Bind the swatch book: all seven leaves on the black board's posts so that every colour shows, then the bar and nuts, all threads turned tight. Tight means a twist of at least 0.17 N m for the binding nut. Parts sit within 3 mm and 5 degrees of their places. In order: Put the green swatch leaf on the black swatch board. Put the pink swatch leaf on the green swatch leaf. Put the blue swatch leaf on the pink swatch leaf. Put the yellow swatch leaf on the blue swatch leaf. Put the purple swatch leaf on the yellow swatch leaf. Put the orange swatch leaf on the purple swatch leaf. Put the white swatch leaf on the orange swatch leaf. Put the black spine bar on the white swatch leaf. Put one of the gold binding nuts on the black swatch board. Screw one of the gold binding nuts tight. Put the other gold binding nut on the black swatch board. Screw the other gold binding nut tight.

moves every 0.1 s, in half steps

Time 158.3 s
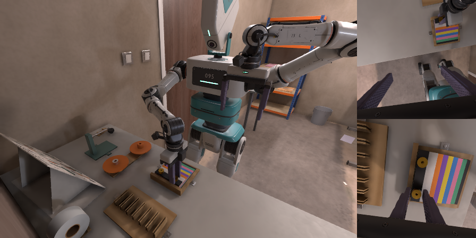C528 R496645380500600500544500590032e466577449 L559572394500600500419500559128e634507390

R500500500500382500500e496482496
R500500500500384500500
R500500500500384500500
R500500500500382500500
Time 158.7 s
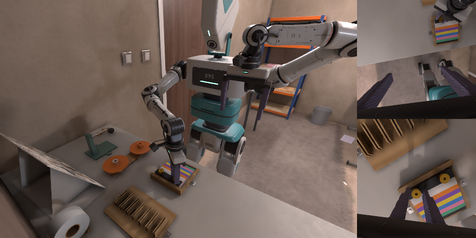C528 R496645380500600500459500591032e465574448 L559572394500600500419500559128e634507390

R500500500500382500500
R500500500500384500500
R500500500499386499500e494490500
R500500500499400499500
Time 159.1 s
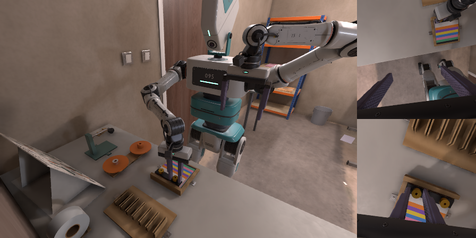C528 R496645380500600500404500528032e465572448 L559572394500600500419500559128e634507390

R500498500500422500468
R500500500500454500500
R500500500
hold
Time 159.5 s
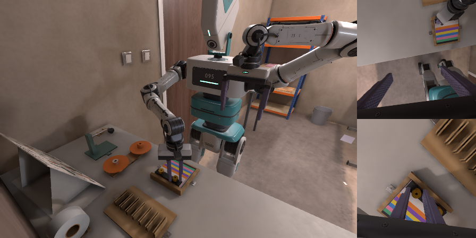C528 R496645380500600500400500500025e464571448 L559572394500600500419500559128e634507390

hold
hold
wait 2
R500500500500532500500
R500500500500566500500
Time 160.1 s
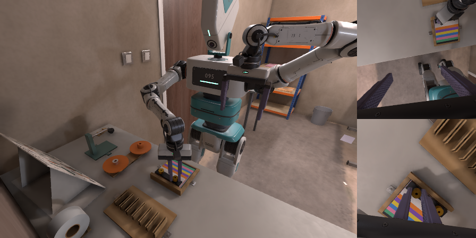C528 R496645380500600500400500509024e464572448 L559572394500600500419500559128e634507390

R500500500500592500500e501500499
R500500500500608500500
R500500500500616500500
R500500500500618500500
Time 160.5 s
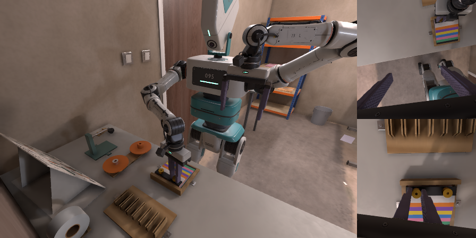C528 R496645380500600500435500576024e465573448 L559572394500600500419500559128e634507390

R500500500500618500500
R500500500500616500500e501506501
R500500500500616500500
R500500500500618500500
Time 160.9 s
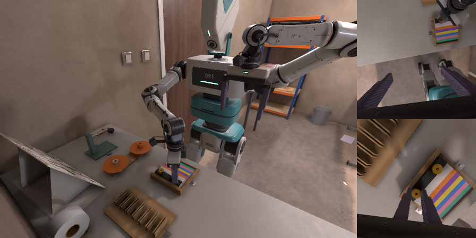C528 R496645380500600500518500598024e465575448 L559572394500600500419500559128e634507390

R500500500500618500500
R500500500499616499500e500510503
R500500500499616499500
R500500500500618500500
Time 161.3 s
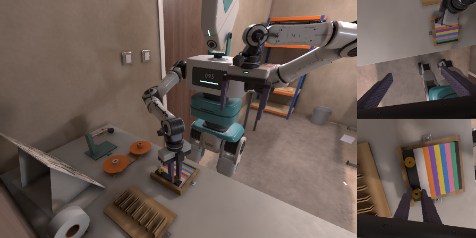C528 R496645380500600500587500549024e466578449 L559572394500600500419500559128e634507390

R500500500500618500500
R500500500500616500500e504510501
R500500500500616500500
R500500500500618500500
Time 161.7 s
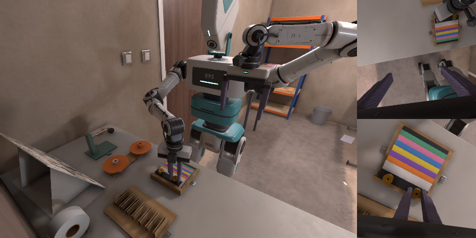C528 R496645380500600500593500464024e467581449 L559572394500600500419500559128e634507390

R500500500500618500500
R501500501500616500500e506512503
R501500501500616500500
R500500500500618500500
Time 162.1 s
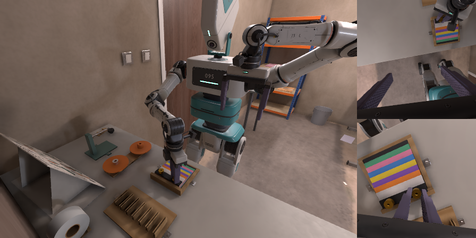C528 R496645380500600500531500405024e469584450 L559572394500600500419500559128e634507390

R500500500500618500500
R500500500500614500500
R500500500500600500500e509512502
R500500500500578500510
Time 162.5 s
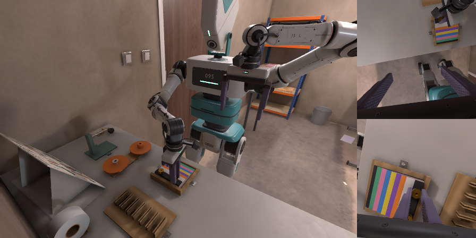C528 R496645380500600500450500413024e472588450 L559572394500600500419500559128e634507390

R500500500500546500508
hold
hold
hold
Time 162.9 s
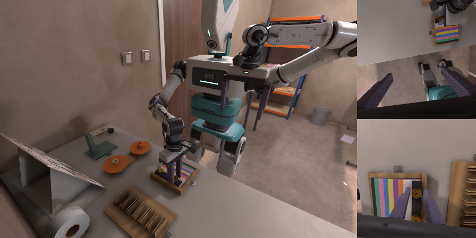C528 R496645380500600500434500425033e473589450 L559572394500600500419500559128e634507390

hold
R500500500500494500500
R500500500500468500500
R500500500500436500500
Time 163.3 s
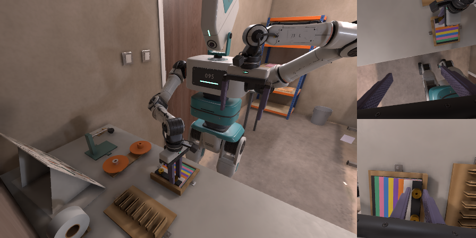C528 R496645380500600500442500419032e472588450 L559572394500600500419500559128e634507390

R500500500500410500500
R500500500500392500500e484480499
R500500500500384500500
R500500500500384500500
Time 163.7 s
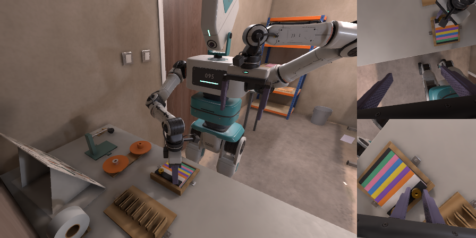C528 R496645380500600500515500401032e470585450 L559572394500600500419500559128e634507390

R501500501500384500500
R500498500500382500500
R500500500501382499500e490480496
R499500499500384500500
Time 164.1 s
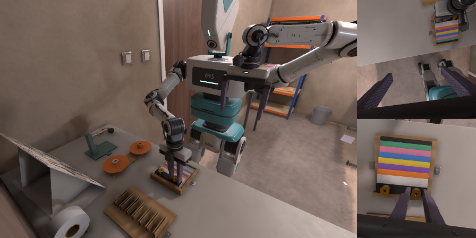C528 R497645380500600500586500449032e468581450 L559572394500600500419500559128e634507390

R499500499500384500500
R500500500500384500500
R501500501501384501500
R501500501500382500500e496482496
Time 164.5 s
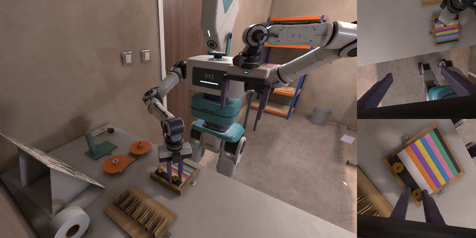C528 R496645380500600500594500533032e466579449 L559572394500600500419500559128e634507390

R500500500500382500500
R499500499500384500500
R501500499500384500500
R500498500500382500500
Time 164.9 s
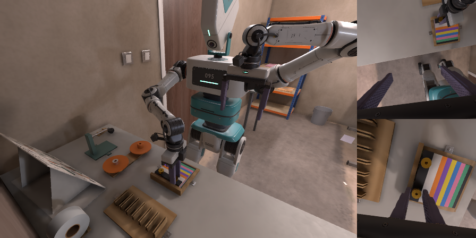C528 R496645380500600500534500594032e466576449 L559572394500600500419500559128e634507390

R500500500500382500500e493486502
R500500500500384500500
R500500500500384500500
R500500500500382500500
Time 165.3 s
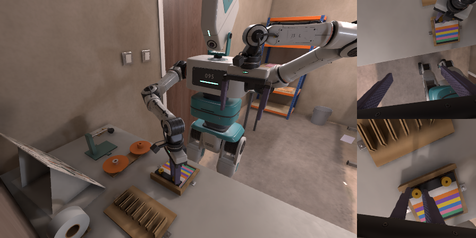C528 R496645380500600500449500586032e465573448 L559572394500600500419500559128e634507390

R500500500500382500500
R500500500500386500500e497486497
R500500500500400500500
R500498500499422499468
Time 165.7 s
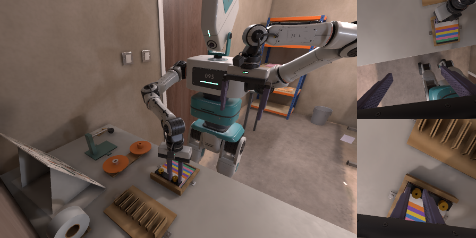C528 R496645380500600500402500520032e465571448 L559572394500600500419500559128e634507390

R500500500500456500500
R499500499500484500500
R500500500
hold
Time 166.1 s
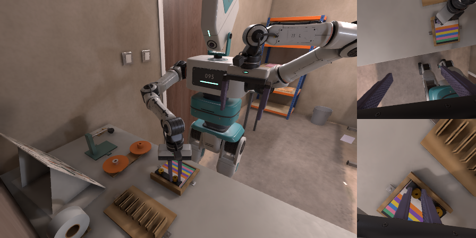C528 R496645380500600500400500499024e465571448 L559572394500600500419500559128e634507390

hold
hold
hold
R500500500500532500500
R500500500500568500500
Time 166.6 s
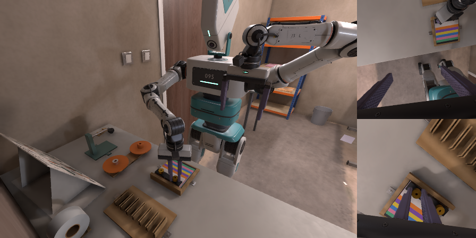C528 R496645380500600500401500516023e465571448 L559572394500600500419500559128e634507390

R500500500500594500500
R500500500500608500500e500504503
R500500500500614500500
R500500500500616500500
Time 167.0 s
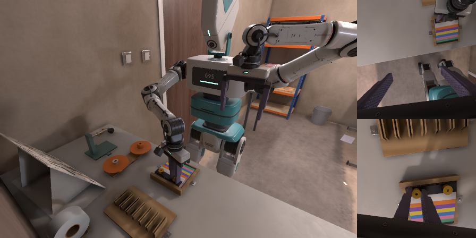C528 R496645380500600500444500583023e465573448 L559572394500600500419500559128e634507390

R500500500500618500500
R500500500500618500500e500506503
R500500500499616499500
R500500500500616500500
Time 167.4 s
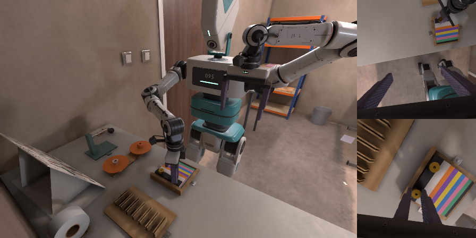C528 R496645380500600500528500596023e465575449 L559572394500600500419500559128e634507390

R501500499500618500500
R501500499500618500500
R501500499500616500500e503508503
R500500500500616500500
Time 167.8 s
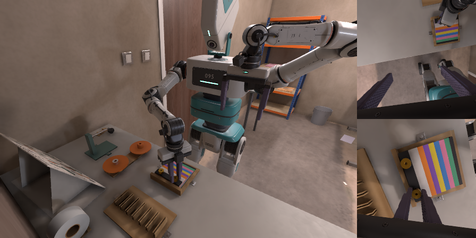C528 R496645380500600500592500539023e466578449 L559572394500600500419500559128e634507390

R500500500500618500500
R500500500500618500500
R500500500500616500500e503510503
R500500500500616500500
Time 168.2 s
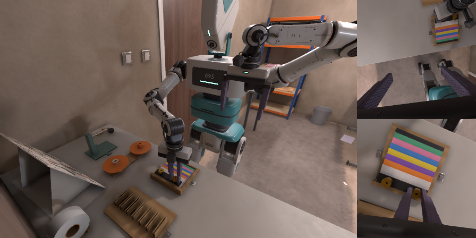C528 R496645380500600500589500454023e468580449 L559572394500600500419500559128e634507390

R500500500500618500500
R500500500500618500500
R500500500500618500500
R500500500500616500500e507514504
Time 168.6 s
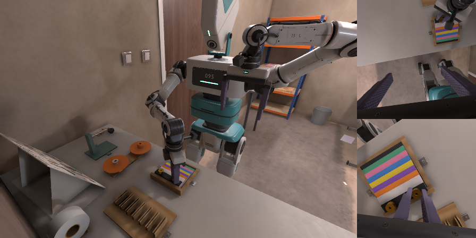C528 R496645380500600500520500402023e469584450 L559572394500600500419500559128e634507390

R501500501500616500500
R501500501500614500500
R501500501500600500500
R500500500500580500510e504508501
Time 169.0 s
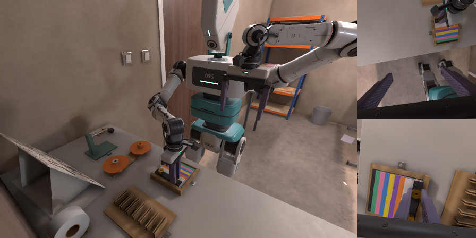C528 R496645380500600500444500417023e472588450 L559572394500600500419500559128e634507390

R500500500500546500509
hold
R500500500500502500500
R500502500500494500500
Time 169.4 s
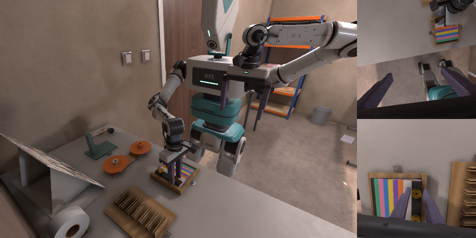C528 R496645380500600500434500425032e472588450 L559572394500600500419500559128e634507390

R500502500500468500500
R499500501500436500500
R500498500500410500500
R500500500500392500500
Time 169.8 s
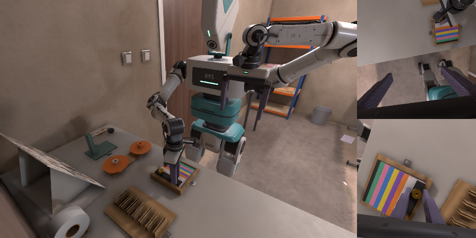C528 R497645380500600500482500402032e471587450 L559572394500600500419500559128e634507390

R499500499500384500500e487478496
R500500500500382500500
R500500500500384500500
R500500500500384500500
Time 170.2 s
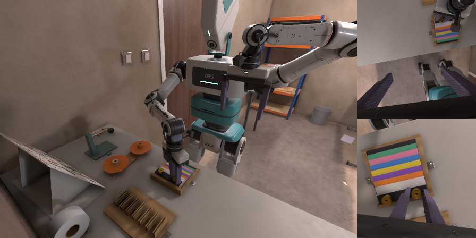C528 R496645380500600500564500423032e468583450 L559572394500600500419500559128e634507390

R500498500500384500500
R500500500500382500500e493482496
R500500500500382500500
R500500500500384500500
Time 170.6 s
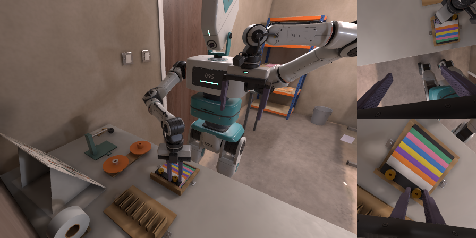C528 R496645380500600499600500501032e467580449 L559572394500600500419500559128e634507390

R500500500501384501500
R500500500500382500500e496484496
R501498499500382500500
R499500501500384500500
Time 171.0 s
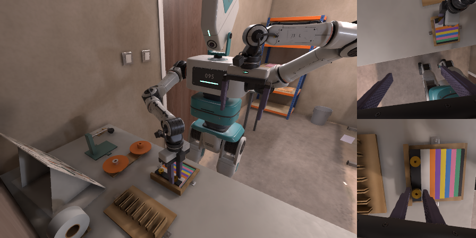C528 R496645380500600500562500578032e466577449 L559572394500600500419500559128e634507390

R500500500500384500500
R500500500500384500500e496484499
R500500500500382500500
R500500500500382500500
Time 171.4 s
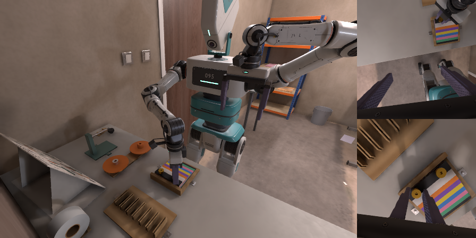C528 R496645380500600500479500598032e465574448 L559572394500600500419500559128e634507390

R500500500500384500500
R500500500500384500500
R500500500500382500500
R500500500500386500500e496486499
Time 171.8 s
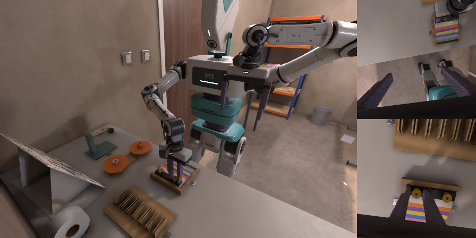C528 R496645380500600500411500546032e465573448 L559572394500600500419500559128e634507390

R500500500500400500500
R499498499499420499468
R500500500500454500500
R500500500500486500500
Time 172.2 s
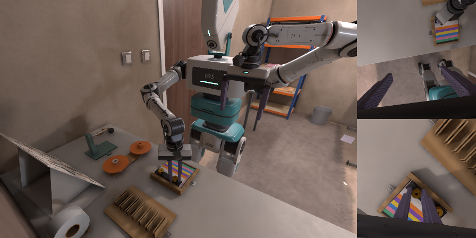C528 R496645380500600500400500500024e465571448 L559572394500600500419500559128e634507390

hold
hold
hold
R500500500500532500500
R500500500500566500500
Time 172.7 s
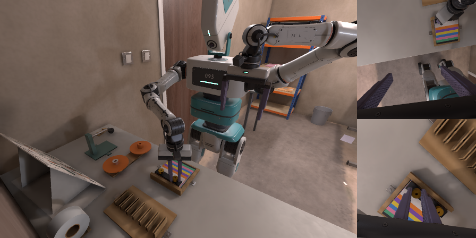C528 R496645380500600500400500509024e465571448 L559572394500600500419500559128e634507390

R500500500500592500500
R500500500500608500500e501506501
R500500500500616500500
R500500500500618500500
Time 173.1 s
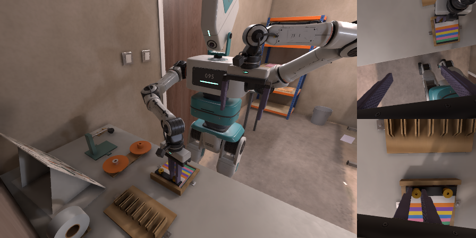C528 R496645380500600500435500576024e465573448 L559572394500600500419500559128e634507390

R500500500500618500500e500506503
R500500500500616500500
R500500500500616500500
R500500500500618500500
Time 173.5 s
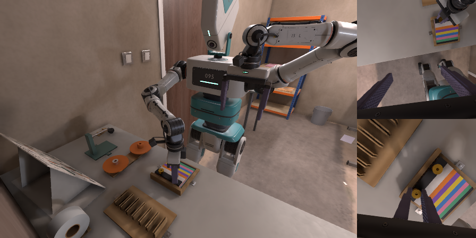C528 R496645380500600500518500598024e466575448 L559572394500600500419500559128e634507390

R500500500500618500500e500506503
R500500500500616500500
R500500500500616500500
R500500500499618501500
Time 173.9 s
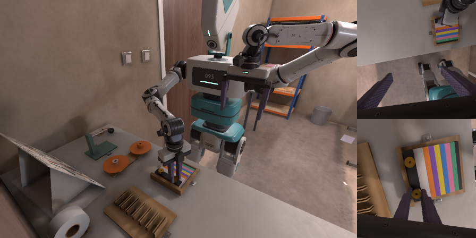C528 R496645380500600500587500549024e466577449 L559572394500600500419500559128e634507390

R500500500499618501500
R500500500500616500500e503510503
R500500500500616500500
R500500500500618500500
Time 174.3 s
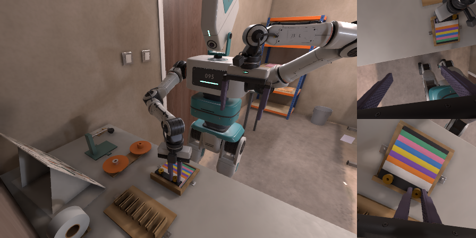C528 R496645380500600500593500464024e467580449 L559572394500600500419500559128e634507390

R500500500500618500500
R500500500500616500500
R500500500500616500500e506512503
R500500500500618500500
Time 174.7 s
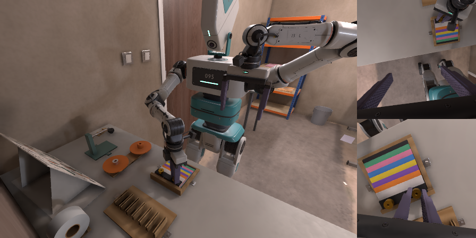C528 R496645380500600500531500405024e469584450 L559572394500600500419500559128e634507390

R500500500500618500500
R500500500500614500500
R500500500500600500500e507512504
R500500500500580500510
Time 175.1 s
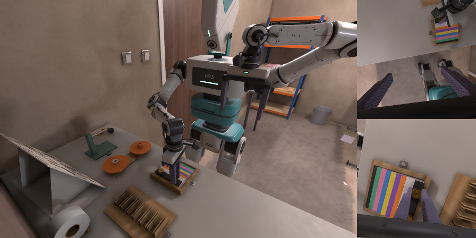C528 R496645380500600500451500413024e471587450 L559572394500600500419500559128e634507390

R500500500500546500508
hold
hold
hold
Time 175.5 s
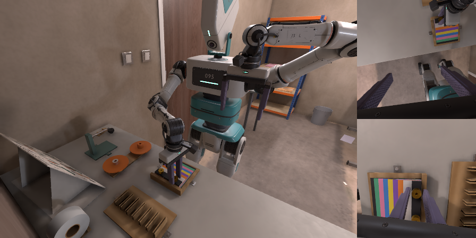C528 R496645380500600500434500425033e472588450 L559572394500600500419500559128e634507390

hold
R500500500500494500500
R500500500500468500500
R500500500500438500500
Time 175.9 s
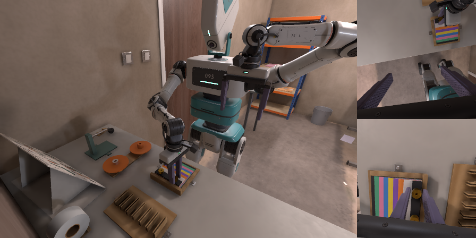C528 R496645380500600500442500418032e472588450 L559572394500600500419500559128e634507390

R500500500500410500500
R500500500500392500500e487482499
R500500500500384500500
R500500500500382500500
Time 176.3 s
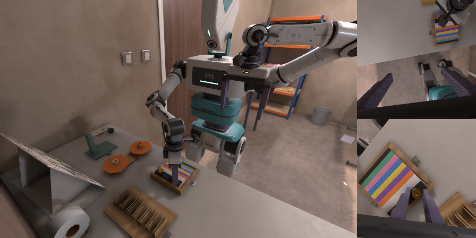C528 R496645380500600500515500401032e470584450 L559572394500600500419500559128e634507390

R500500500500384500500
R500500500500384500500e489480498
R500500500500382500500
R500498500500382500500
